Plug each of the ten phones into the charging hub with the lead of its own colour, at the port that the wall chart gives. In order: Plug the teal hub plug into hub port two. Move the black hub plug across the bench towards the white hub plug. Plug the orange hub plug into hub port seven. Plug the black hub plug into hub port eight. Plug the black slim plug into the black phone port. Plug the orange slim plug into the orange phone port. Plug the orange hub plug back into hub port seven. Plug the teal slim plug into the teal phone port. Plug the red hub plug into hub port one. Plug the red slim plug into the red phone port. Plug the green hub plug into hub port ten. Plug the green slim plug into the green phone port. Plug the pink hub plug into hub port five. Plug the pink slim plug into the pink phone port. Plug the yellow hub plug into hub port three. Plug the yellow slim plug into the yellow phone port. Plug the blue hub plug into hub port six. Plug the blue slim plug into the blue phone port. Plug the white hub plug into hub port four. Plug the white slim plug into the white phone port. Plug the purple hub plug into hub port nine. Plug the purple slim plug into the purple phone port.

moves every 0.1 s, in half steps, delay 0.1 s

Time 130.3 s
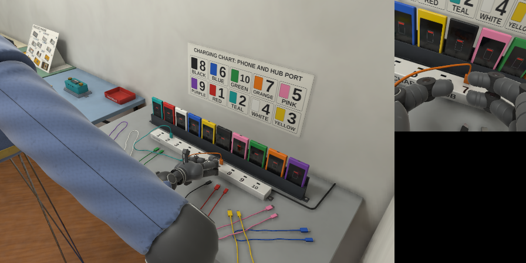C533 R513685478555529579584475451018t500479658i515520660m485520660e497602325

R452480501432456442500e520440484
R460484503432452442500e521438487
R462486502433450443500e521440491
R461488504437444445500
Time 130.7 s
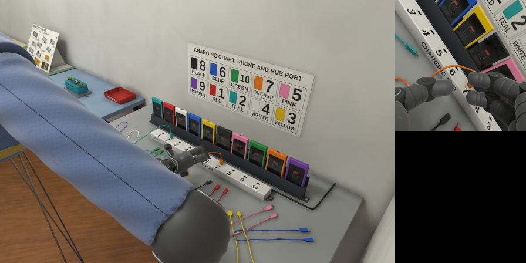C533 R503682477546545577570428500018t500479658i515520660m485520660e500592322

R463490505438442447500
R466490504439438448500
R467490507443434450500
R468492505444432453500e528452520
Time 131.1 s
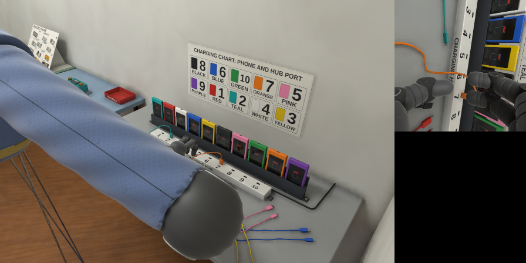C533 R495681478536561571526421555018t500479658i515520660m485520660e504582322

R468492505447430455500e530456533
R468492508449424456500
R468494508450422459500
R468494508453420460500
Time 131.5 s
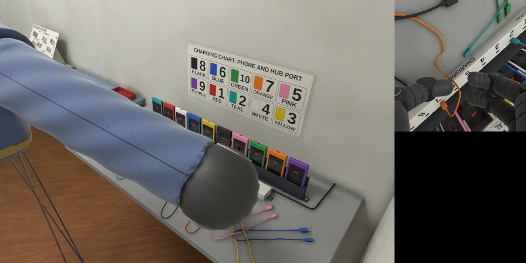C533 R489681479524575561466447578018t500479658i515520660m485520660e510575328

R467496507457418462500e534474571
R466498508458414465500
R466498508460414469500
R466498508461412472500
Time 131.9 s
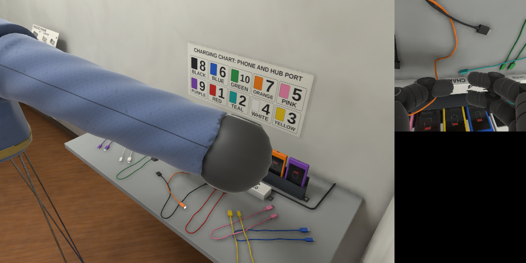C533 R482681480513586549416484551018t500479658i515520660m485520660e516570341

R463500509463410475500e531476597
R460502510466408479500e528476602
R460504510468408480500e525478603
R458508506470410484500e518484604
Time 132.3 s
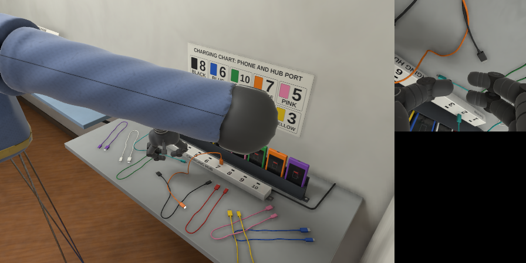C533 R474682481503595533401507489018t500479658i515520660m485520660e522566360

R455508507473414487500e514486604
R453516506477428492500e507494600
R455520507482448495500e502506583
R464524503488472498500e501512553
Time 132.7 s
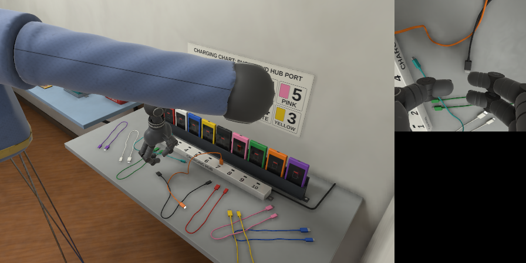C533 R465685481497599516423508436018t500479658i515520660m485520660e525564381

R478520502
R491512500
hold
hold
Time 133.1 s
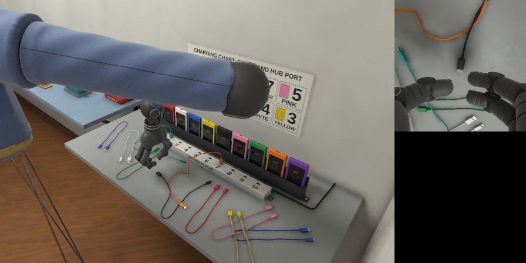C533 R462689481496599512429506430018t500479658i515520660m485520660e525566389

hold
hold
R505512496501506498500
R512530491501514498500
R515548485500516500500
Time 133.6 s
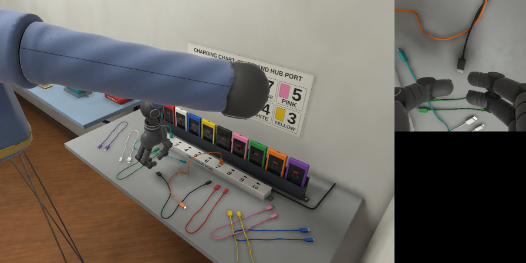C533 R462690481497599513427507431018t500479658i515520660m485520660e525567389

R511556488500514500500
R507548492
R502530496501504498500
R500512500
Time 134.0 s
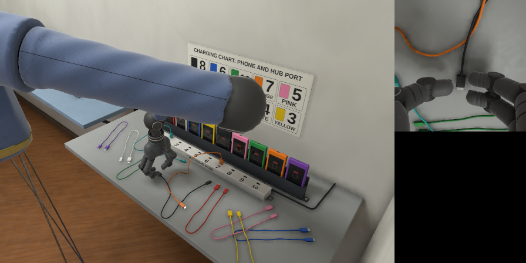C533 R465701479498599513421506438018t500479658i515520660m485520660e523573386

hold
hold
hold
R496500500
R496504500499500502500
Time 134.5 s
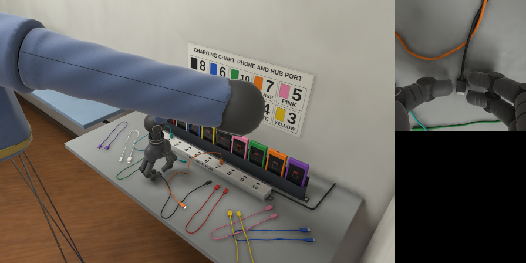C533 R465703479499599513421507439018t500479658i515520660m485520660e523574385

R496508500497502501500
R496508500
R496508500
R497506501500500500500
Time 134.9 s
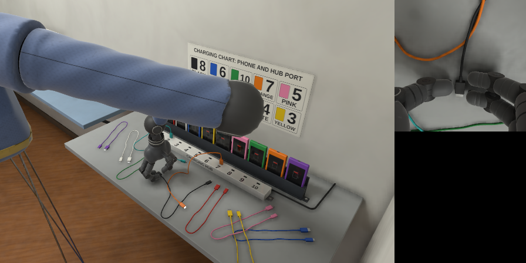C533 R465704479498599512420506440018t500479658i515520660m485520660e523576386

R497504501
R497502501
hold
Ri500500501
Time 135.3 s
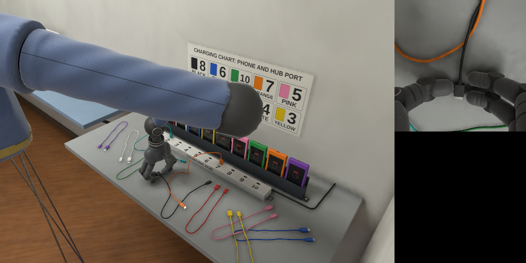C533 R465706479498599512420506440018t500479658i515519659m485520660e522576386

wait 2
Rt500505500i500496500m500495500
hold
Ri500496500
Rt500503500i500496500m500495500
R498498499t500498500i500496501m500501500
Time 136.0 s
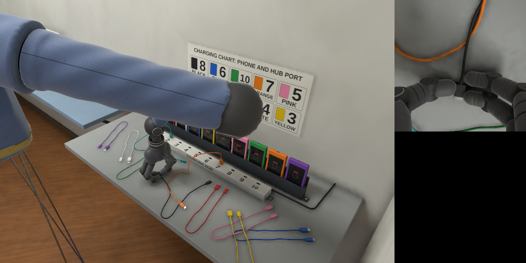C533 R465706479498599512420506440010t500483658i515516659m485516660e522577387

Ri500496501m500501500
Ri500496501
Ri500495500
Ri500495500
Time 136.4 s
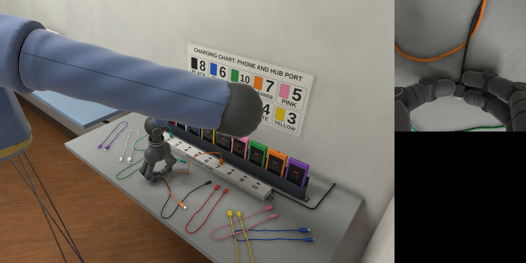C533 R465706479498599512420506440010t500481658i515511660m485516660e522576386

Ri500495500
Ri500495500
Ri500499500
Rt500505499i500498499m500497499
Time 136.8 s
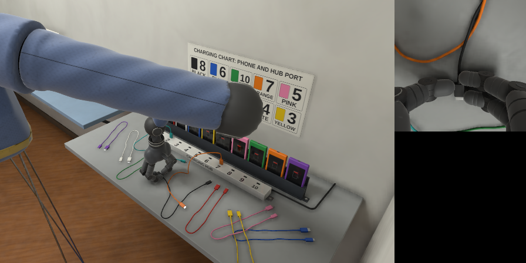C533 R465706479498599512420506440008t500481658i515507660m485516660e522576386

Rt500508497i500496497m500494498
Rt500511495i500493496m500492496
hold
hold
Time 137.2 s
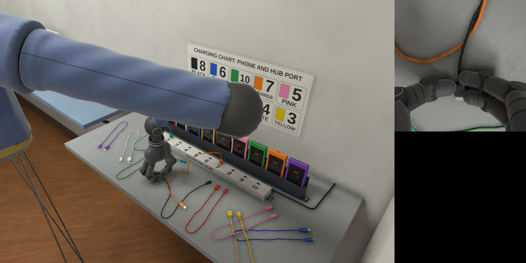C533 R465706479498599512420506440006t500483658i515507660m485515660e522576386

Ri500492495
hold
hold
hold
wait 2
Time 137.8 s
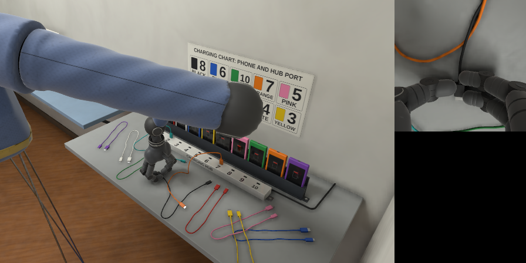C533 R465706479498599512420506440006t500483658i515507661m485515660e522576386

hold
hold
hold
hold
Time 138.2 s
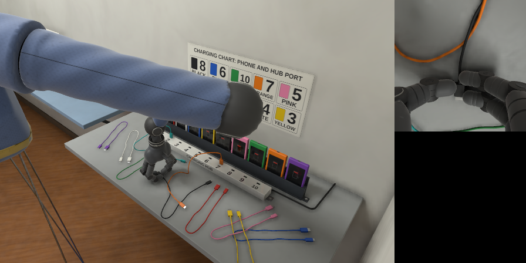C533 R465706479498599512420506440006t500483658i515507661m485515660e522576386

hold
R497484501e504486497
R500462500t500511494i500490494m500492496
R511430497505506498500m500491496
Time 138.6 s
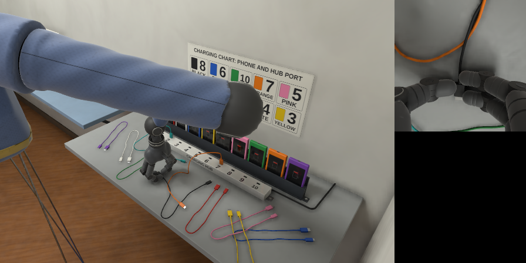C533 R465705479498599512420506440005t500483658i515507661m485514659e523575387

R525412488513518498500e509448430
R545424481524540497500t500512494e503450387
R558452477533560498500e489478355
R559476476540572502500e473506334
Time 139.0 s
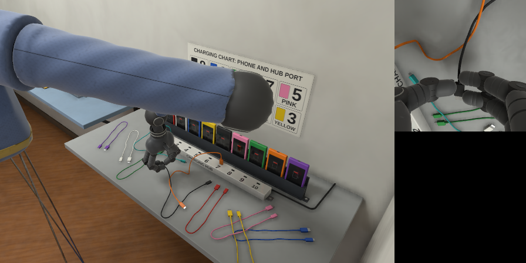C533 R471690477502598521413512452005t500483659i515507661m485514660e524566374

R554488477545576506500e461516335
R548490479549578511500e452516343
R543492480550576516500
R538494477551572519500
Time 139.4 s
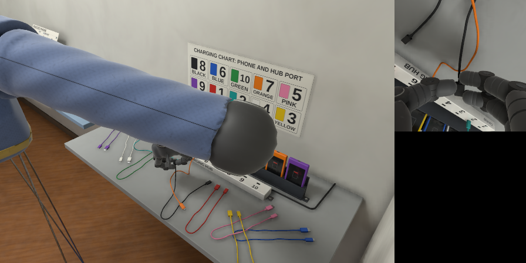C533 R483686473516588544401514508005t500483659i515508661m485514660e518568344

R536494476554568523500
R536496476555566528500
R536496476558566532500
R533496477560564536500e467524452
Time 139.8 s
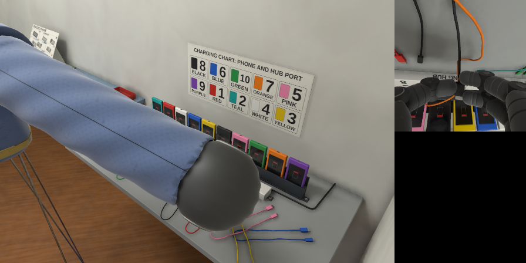C533 R491685470529574561418486555005t500483659i515508661m485514660e508572323

R533496477564560538500e474528469
R533498477566558541500
R531498476566554546500
R530498478567550548500
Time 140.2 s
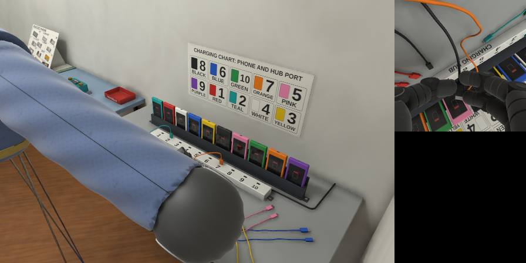C533 R499684465540555573458440568005t500483659i515508661m485514660e502577316

R532496479568546551500e486540501
R534496480569544554500e488540505
R536496485569540557500e489540508
R538498489568536558500e488542509
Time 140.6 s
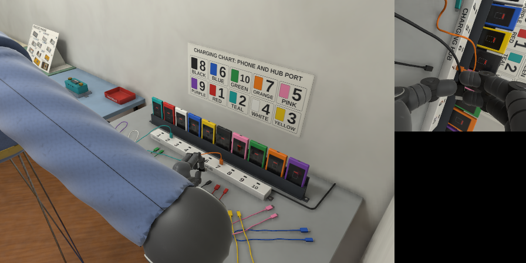C533 R507682461550535579507407537005t500483659i515508661m485514660e499584315

R541496495570532559500e489542512
R542494503571530562500e493540517
R543494513569528566500e496538520
R546496523565524568500e498534524
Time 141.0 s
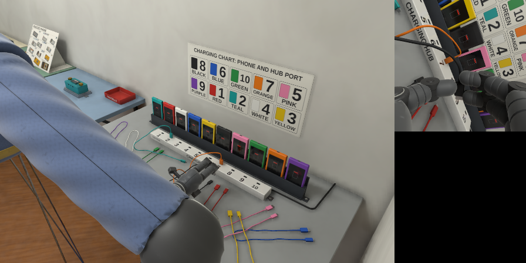C533 R517681460557519580551415484005t500483659i515508661m485514660e497592317

R547494531563522569500e499528522
R552498542559522571500e503524527
R558504553554522571500e507524533
R558510557541516554500e509522537
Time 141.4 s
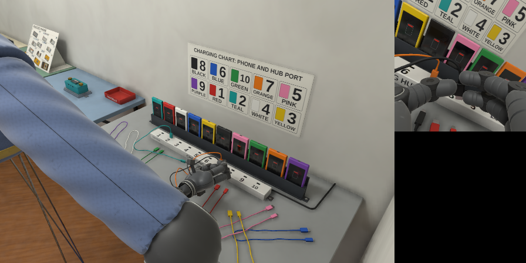C533 R527681466562513578576466445005t500483659i515508661m485514660e497598322

R550516555523510533500e508522539
R539514542510506515500e508518532
R523508529
R508502514
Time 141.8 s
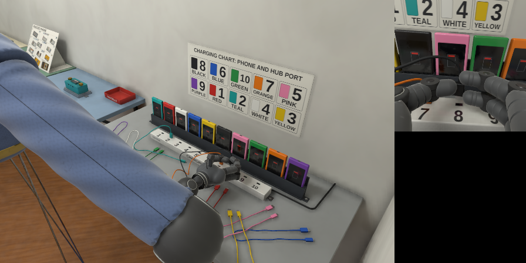C533 R539685477564515575576500435005t500483659i515508661m485514660e499603330

hold
hold
hold
hold
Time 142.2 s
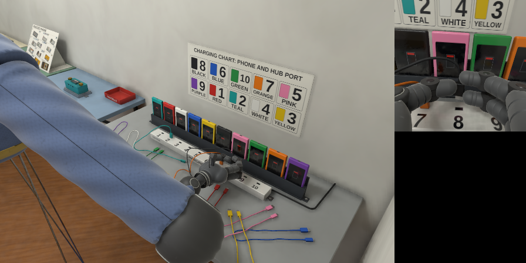C533 R540685479565515575576500435005t500483659i515508661m485514660e499604331

R498498499499496502500
R499502497501486503500
R501506494500480504500
R501508494500480504500
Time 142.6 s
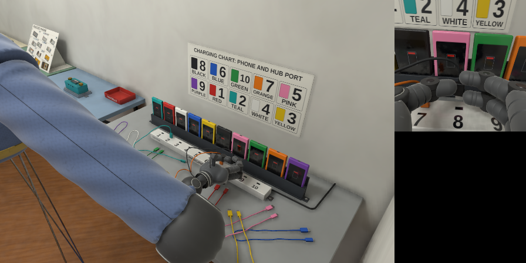C533 R540686479561515577578501438005t500483659i515508661m485514660e500602330

R501508494500482504500
R497510496500484504500
R497508496499490502500
R499508497499494502500
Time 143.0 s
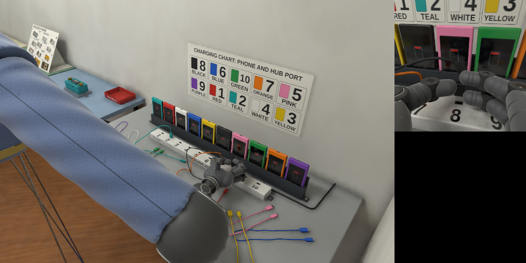C533 R540688478550517585586504448005t500483659i515508661m485514660e501597327

R498506499
R499502502500498500500
R498500504
R498500504
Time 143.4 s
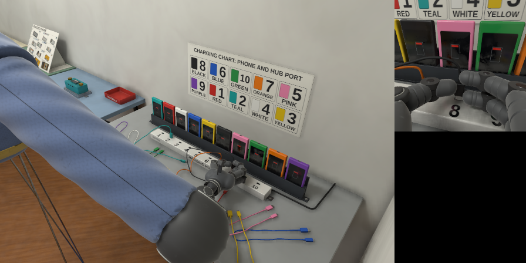C533 R541690478548518586587504451005t500483659i515508661m485514660e501597327

R499500502
R499500502
R498500504
R498502504
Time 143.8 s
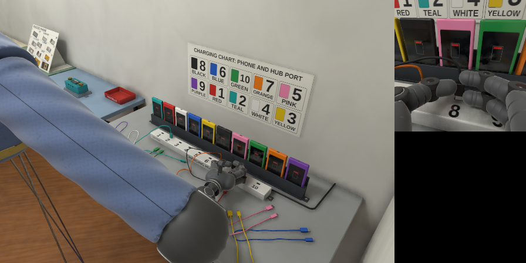C533 R541691478548518586587504451005t500483659i515508661m485514660e501598328

hold
R499500502
R499502502
R497496501
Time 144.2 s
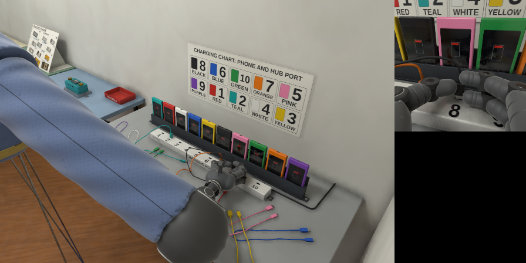C533 R541692478548518586587504451005t500483659i515508661m485514660e501598328

hold
hold
hold
hold
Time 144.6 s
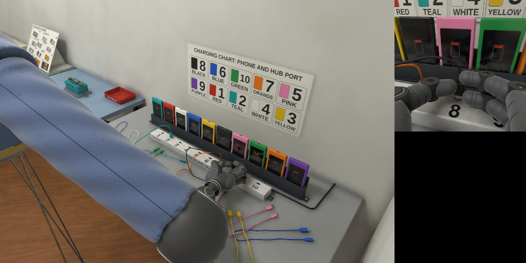C533 R541692478548518586587504451005t500483659i515508661m485514660e501598328

hold
R497498501t500514492i500487493m500489495
R499504502t500520487i500482489m500484492
R499512502t500522485i500480487m500482490
R497518501t500523484i500480486m500481490
R497520501i500479486
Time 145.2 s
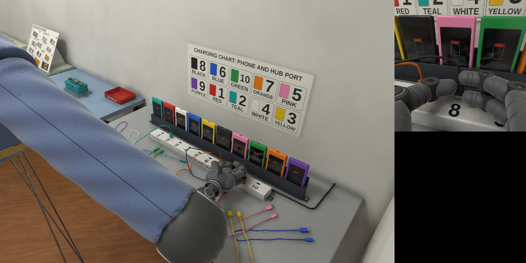C533 R541692479548517586587504451005t500483659i515507662m485514660e500599329

R497520501496500500500
R496516503492500498500
R495516504489500496500
R495514504489500496500
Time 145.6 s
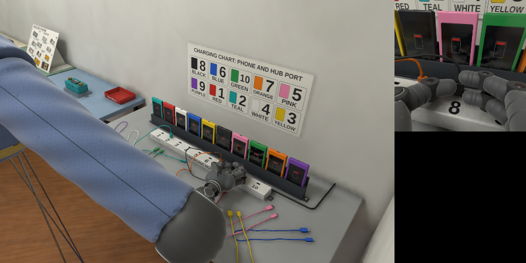C533 R541694479548520585587501451005t500483660i515507662m485514660e500599329

R495514502490500497500
R495516497
hold
R496516498497500501500
hold
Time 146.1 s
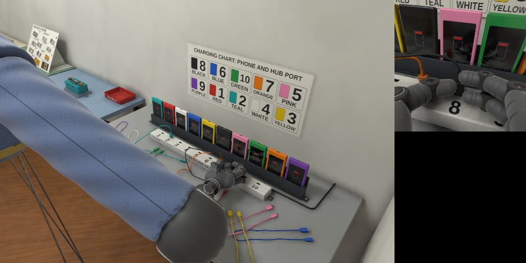C533 R541693479548522585587497451005t500483660i515507662m485514660e501598329

hold
R496506498t500522485i500481487m500482490
R495498497t500513491i500492492m500491494
Rt500501498i500506497m500501499
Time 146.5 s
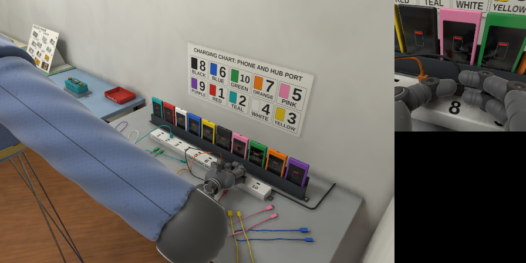C533 R541693479548523585587497451004t500483660i515507662m485514660e501598328

Rt500496500i500512498m500506500
R496496498t500495500i500513499m500506501
R496496498t500495500m500506501
Rt500498500i500504501m500505501
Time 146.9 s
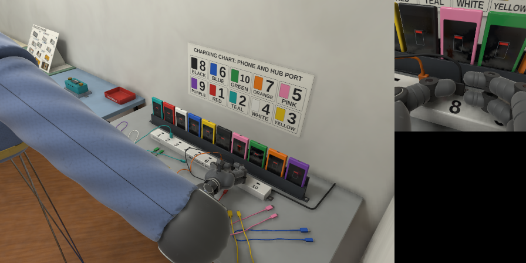C533 R541694479548524584587497451013t500481659i515516660m485517660e501597328

hold
Ri500499500
hold
R496496498t500496500i500503500m500505500
R489492487t500488501i500512500m500515500
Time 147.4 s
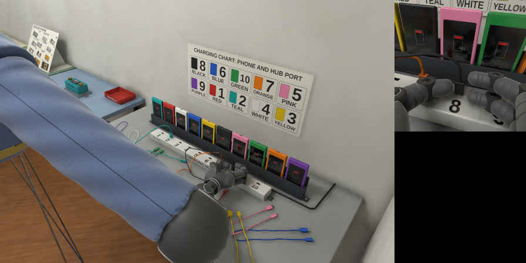C533 R541694479548524584587497451019t500479659i515520660m485521660e501597328

R478486470t500483505i500520509m500526508
R459478446496498498500t500482513i500519515m500519515
R445476431490494492500t500484516m500509514e491454447
R451480443472484468500i500506508m500501508e498448458
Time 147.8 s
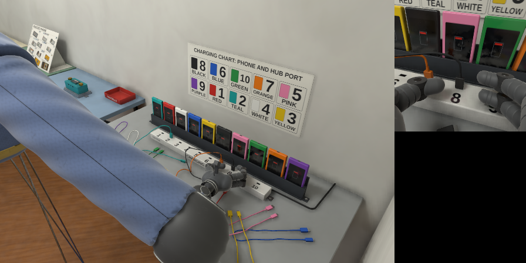C533 R536691473548525584587496451055t500463665i515538669m485543668e500594322

R468486471451474443500i500505504m500501504e505452475
R482490492440466430500e509454484
R489492496439462429500e509456489
R490492497438460429500t500500499m500500501e509456489
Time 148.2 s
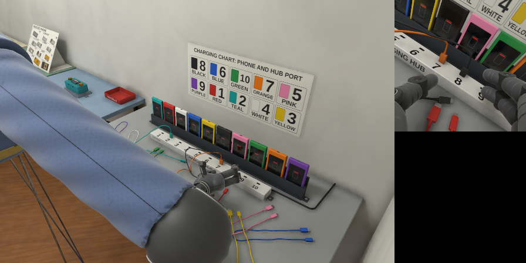C533 R529689465545534583585455472071t500452677i515546677m485547677e500583316

R489492496440456430500e508460493
R492492498442454431500
R492492498442450431500
R493492501443448434500
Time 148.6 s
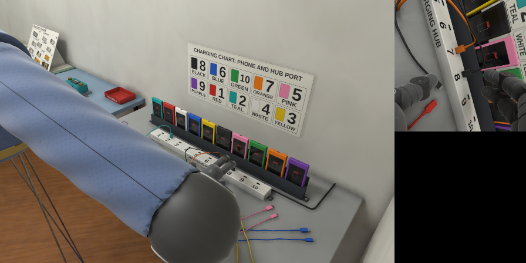C533 R528688464541547578551417523072t500452676i515547678m485547678e502575314

R494492503444446435500
R495492504446442436500e512470507
R495492502445440438500
R495492502447438439500
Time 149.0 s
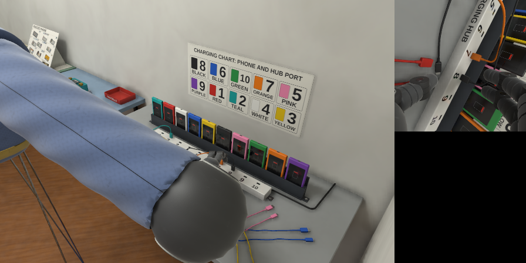C533 R527688464537558573493424565072t500452676i515547678m485547678e503570314

R495494502448436441500
R496492503449434444500
R495492504450432445500
R495492504451430448500e519478524
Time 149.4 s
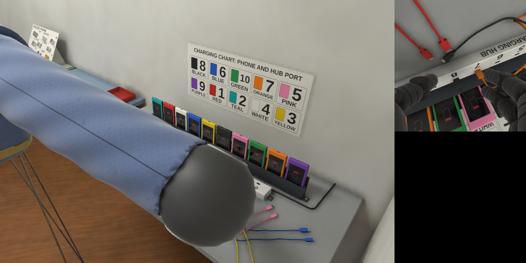C533 R526687464532569565435466568072t500452676i515547678m485547678e505566316

R495492504450428450500
R497490505452424451500
R494494506453422453500
R495494504453422456500
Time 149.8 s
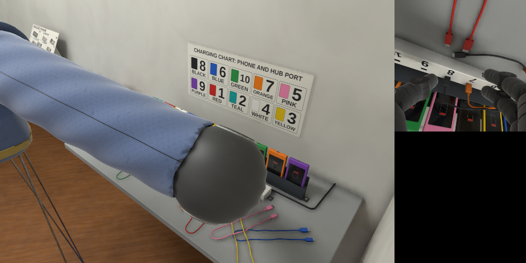C533 R526686464529578555405516527072t500452676i515547678m485547678e509562321

R497492505454422459500e525482546
R496492507454420463500
R496492507453418465500
R496494507454416468500
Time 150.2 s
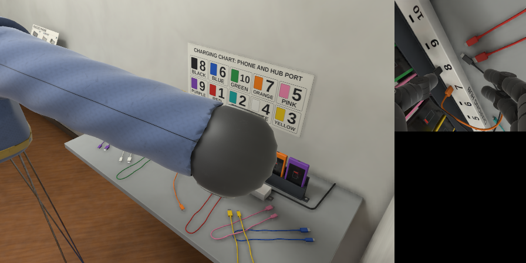C533 R525686465525586544417543463072t500452676i515547678m485547678e514559330

R498494508457414470500e526480565
R496494507457412474500
R496494507456412476500
R496496507456412480500
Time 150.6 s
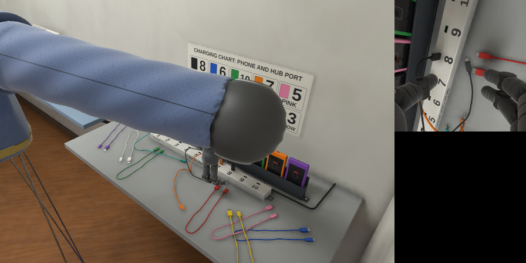C533 R525685466521593531468537413072t500452676i515547678m485547678e519555342

R495496509456414485500e526476590
R497496510455412487500e525470599
R497496510455412491500e521472607
R497500510454420497500e519474615
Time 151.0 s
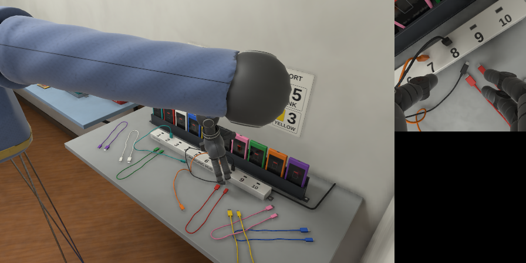C533 R525685467519597515532508406072t500452676i515547678m485547678e524550360

R497506510453432502500
R498522512460456503500
R498536512469480503500
R497540505481496501500
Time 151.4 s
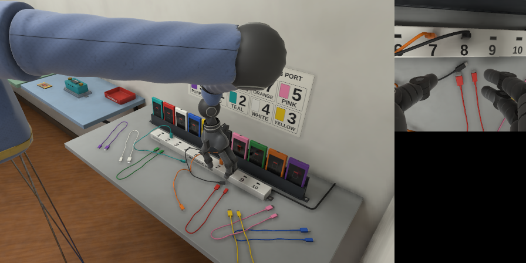C533 R525687468517598493573483433072t500452676i515547678m485547678e527546383

R496526503
R496512498
hold
hold
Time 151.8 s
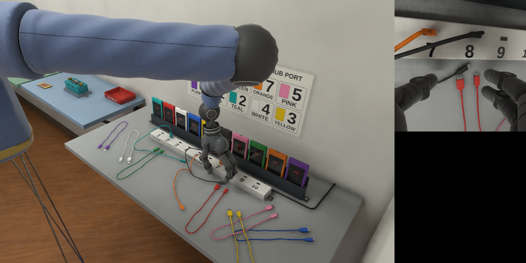C533 R525694468516598485574478436072t500452676i515547678m485547678e527549392

hold
hold
hold
R498504499
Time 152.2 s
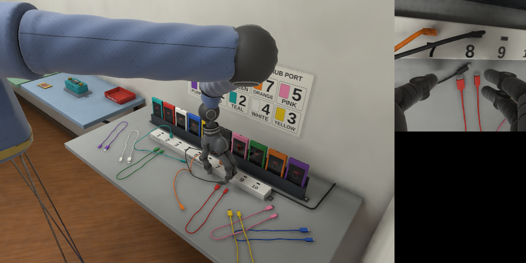C533 R525694469516598486574478436072t500452676i515547678m485547678e527549393

R496512498
R496518498
R496518500
R494514499
